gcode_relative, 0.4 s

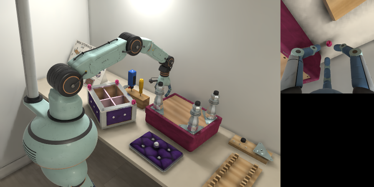R 660 -69 87, -1 -1 -100, 88 47 -1, 42, tips 0 -29 147, 25 15 147, -25 15 147. Base. Camera -496 -825 903, 67 54 -51, 66 -75 6

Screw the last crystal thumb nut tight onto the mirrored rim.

G91 G1 X0.3 Y0.3 Z-9.7 A0.4 B-0.1 C0.6 S42.0
